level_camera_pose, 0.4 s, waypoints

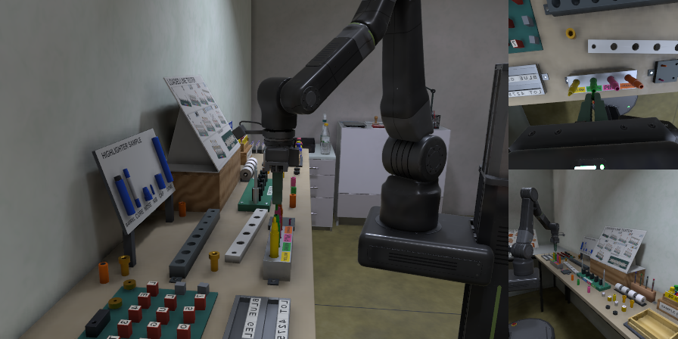R 52 278 898, 0 100 0, 12 0 99, 4. Base. Camera 437, 0 23 97, 100 0 0
R513569475500600500512500599004 B500500500

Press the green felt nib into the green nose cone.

R513573475500600500512500599000
